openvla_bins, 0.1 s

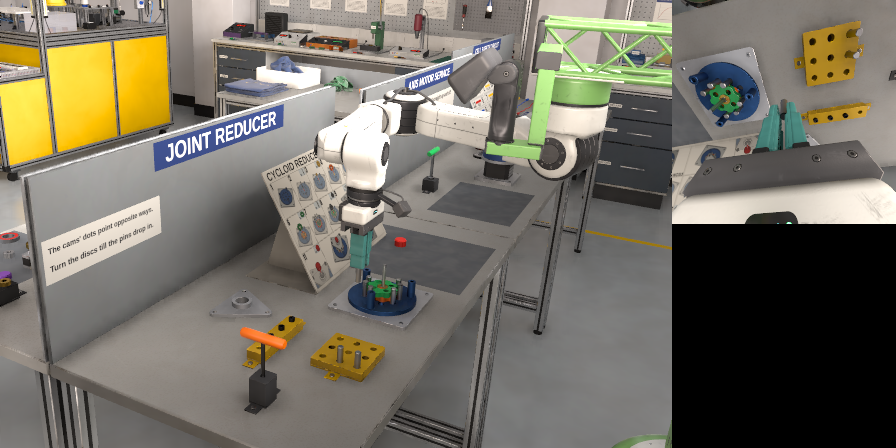R 47 72 1358, -5 93 36, -46 30 -84, 10. Base. Camera 1570, 4 -93 -36

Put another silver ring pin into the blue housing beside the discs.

137 120 143 128 128 128 1 128 128 128
